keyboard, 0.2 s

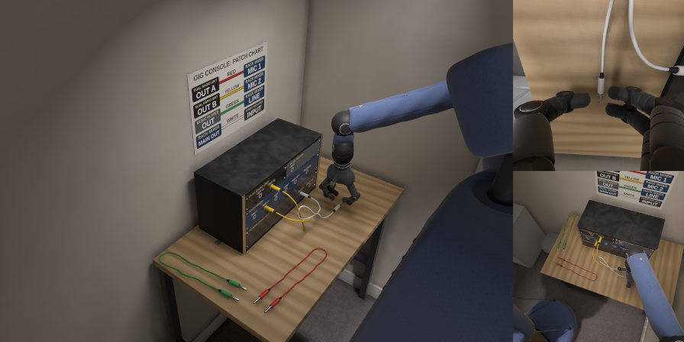R 338 1044 1277, 9 99 10, -80 1 60, 24, tips 0 -24 159, 15 23 160, -15 22 160. Base. Camera 1861, 0 58 82, 100 -1 0

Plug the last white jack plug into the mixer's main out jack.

> a3 f22 s1
